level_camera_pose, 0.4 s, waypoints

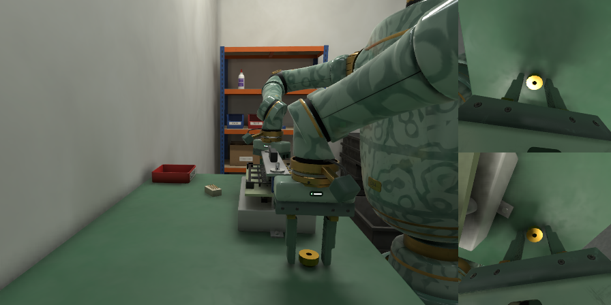R 128 233 860, 0 100 1, -66 0 75, 42. L 124 233 415, -1 100 0, -100 -1 7, 42. Base. Camera 249, 0 17 99, 100 0 0
R532558465500600501434500575042 L531558354499600500400499507042 B500500500

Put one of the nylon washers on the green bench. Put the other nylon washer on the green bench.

R531528463501600500434500575042 L531526356
